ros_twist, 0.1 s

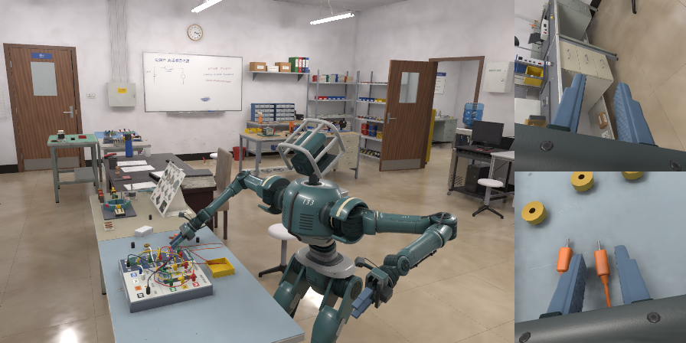R 373 -609 23, 73 -25 -64, -33 -94 0, 30. L 399 502 233, 94 0 -35, -34 -20 -92, 30. Base. Camera 1234 1036 846, -63 -74 -23, -76 65 2

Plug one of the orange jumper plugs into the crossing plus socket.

right_twist: {linear: {x: 0.002, y: 0.006, z: -0.032}, angular: {x: 0.00, y: 0.00, z: 0.00}}
right_gripper: {position: 0.030}
left_twist: {linear: {x: 0.000, y: 0.000, z: 0.000}, angular: {x: 0.00, y: 0.00, z: 0.00}}
left_gripper: {position: 0.030}
cmd_vel: {linear: {x: 0.000, y: 0.000}, angular: {z: 0.00}}
